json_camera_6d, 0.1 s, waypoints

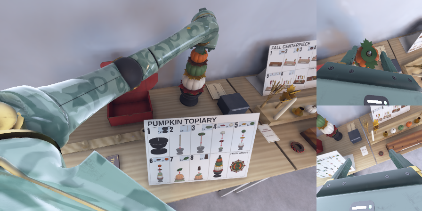R 597 13 337, -1 0 100, 100 -2 1, 110. L 191 -261 671, 22 -7 97, 95 24 -20, 68. Base. Head 33 50. Camera 1476, 0 -64 -77
{"right": {"position": [0.597, 0.013, 0.337], "rotation": [-0.024, -1.000, -0.001, 1.000, -0.024, 0.014], "gripper": 0.110}, "left": {"position": [0.191, -0.261, 0.671], "rotation": [0.214, -0.969, -0.123, 0.951, 0.236, -0.201], "gripper": 0.068}, "base": [0.000, 0.000, 0.000], "head": [0.575, 0.871]}

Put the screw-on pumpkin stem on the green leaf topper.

{"right": {"position": [0.597, 0.013, 0.337], "rotation": [-0.016, -1.000, -0.003, 1.000, -0.016, 0.011], "gripper": 0.110}, "left": {"position": [0.188, -0.260, 0.654], "rotation": [0.208, -0.969, -0.132, 0.952, 0.231, -0.198], "gripper": 0.068}, "base": [0.000, 0.000, 0.001], "head": [0.564, 0.872]}
